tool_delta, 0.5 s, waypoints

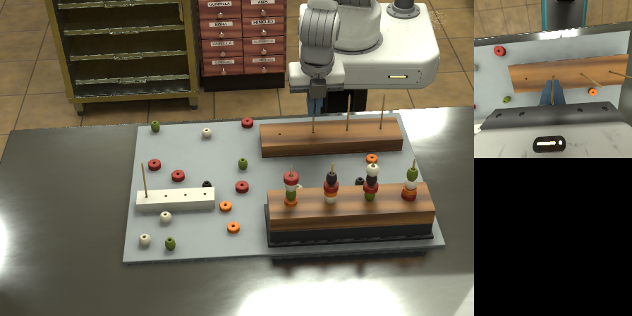R 130 922 1218, 0 99 14, 100 0 3, 3. Camera 1930, -3 65 76, 100 4 0

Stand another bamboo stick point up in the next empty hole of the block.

R499500506501500500497
